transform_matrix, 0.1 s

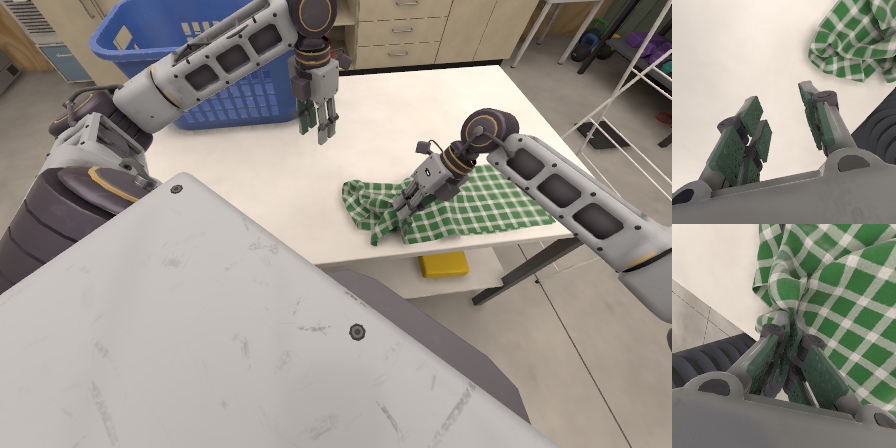R 465 141 81, -35 32 -88, 71 -52 -47, 2. L 458 390 193, -1 1 -100, 0 -100 -1, 44. Camera 81 45 592, 42 32 -85, 61 -79 0
right matrix: 0.615 0.707 -0.349 0.465 0.787 -0.525 0.325 0.141 0.047 -0.474 -0.879 0.081; gripper: 0.002
left matrix: 1.000 -0.003 -0.008 0.458 -0.003 -1.000 0.006 0.390 -0.008 -0.006 -1.000 0.193; gripper: 0.044

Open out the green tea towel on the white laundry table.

right matrix: 0.603 0.722 -0.338 0.488 0.796 -0.516 0.317 0.135 0.055 -0.460 -0.886 0.060; gripper: 0.001
left gripper: 0.043
